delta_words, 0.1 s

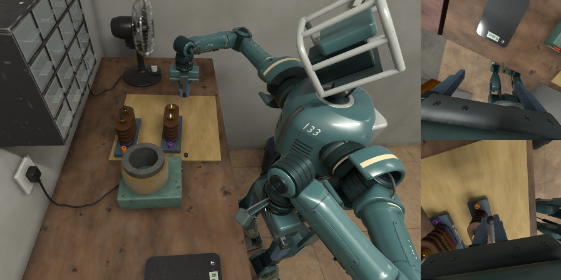R -63 680 905, 0 100 0, 100 0 4, 14. L 158 569 274, 0 100 1, -30 -1 95, 110. Base. Camera 1747, 5 72 69, 100 -6 0

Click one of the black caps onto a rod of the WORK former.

R left 27 up 16 near 44 tipaway 0 close 14 L right 0 B500500500
